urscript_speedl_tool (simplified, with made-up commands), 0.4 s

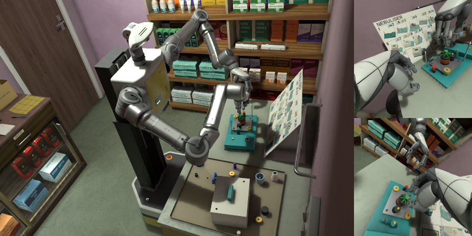R 161 1028 1194, 0 100 0, 42 0 91, 23, tips 15 31 134, 26 70 135, 6 70 135, -11 43 71. L 196 1060 1383, -12 93 -36, -83 11 54, 32, tips 15 -27 134, 26 -75 135, 7 -75 135, -11 -44 71. Base. Camera 1168, -12 65 75, 98 18 0

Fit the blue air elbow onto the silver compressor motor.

right: speedl(in_tool([0.012, -0.134, -0.031, -0.02, -0.01, -0.58]), a=5)
right: rq_move(198)
right: set_thumb([0.000, 0.000, 0.000])
right: set_index([0.000, 0.000, 0.000])
right: set_middle([0.000, 0.000, 0.000])
right: set_ring([0.000, 0.000, 0.000])
left: speedl(in_tool([0.000, 0.000, 0.000, 0.00, 0.00, 0.00]), a=5)
left: rq_move(177)
left: set_thumb([0.000, 0.000, 0.000])
left: set_index([0.000, 0.000, 0.000])
left: set_middle([0.000, 0.000, 0.000])
left: set_ring([0.000, 0.000, 0.000])
set_base([0.000, 0.000, 0.000])
